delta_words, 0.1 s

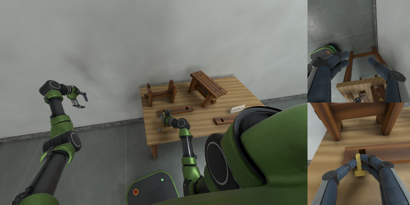R 89 774 496, -16 58 80, 98 1 19, 7, tips 0 -13 146, 12 11 147, -12 12 147. L -524 639 510, 16 99 2, 14 -4 99, 44, tips 0 31 146, 12 -29 147, -12 -31 147. Base. Camera 1578, 0 78 63, 100 0 0

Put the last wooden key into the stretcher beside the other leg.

R up 4 near 1 tipaway 0 close 7t500505497i500496498m500497498 L right 0 open 1t500500500i500500500m500500500 B500500500
